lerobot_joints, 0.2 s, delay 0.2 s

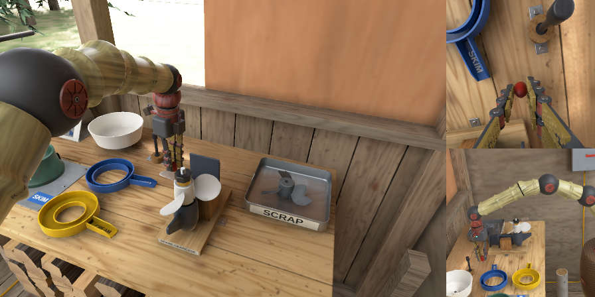R joints 10 39 17 56 0 68 108, 774 -129 49, 0 0 -100, 88 -47 -1, 22. Torso joints 109. Camera 71 -291 579, 83 0 -55, 2 -100 3
{"j1.pos": 10.0, "j2.pos": 38.8, "j3.pos": 17.0, "j4.pos": 55.8, "j5.pos": 0.3, "j6.pos": 68.3, "j7.pos": 108.1, "grip.pos": 16, "t1.pos": 108.8}

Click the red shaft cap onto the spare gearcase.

{"j1.pos": 11.4, "j2.pos": 31.6, "j3.pos": 15.2, "j4.pos": 58.9, "j5.pos": 0.3, "j6.pos": 74.4, "j7.pos": 106.8, "grip.pos": 0, "t1.pos": 108.9}
